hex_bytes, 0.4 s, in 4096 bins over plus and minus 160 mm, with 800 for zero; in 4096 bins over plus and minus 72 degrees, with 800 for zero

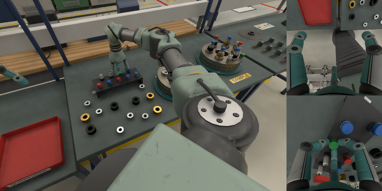R -140 528 647, 0 100 0, 39 0 -92, 25, tips 0 -23 146, 17 10 147, -17 9 147. L -340 227 178, 0 100 0, 60 0 80, 142, tips 0 82 147, 71 -41 147, -71 -41 147. Base. Head -53 49. Camera 590, 0 75 66, 100 0 0

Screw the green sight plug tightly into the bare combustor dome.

800800800800800800F4480088D7B77417897838BD78A784800800800800800800000800800800800800800800800800800800800800800
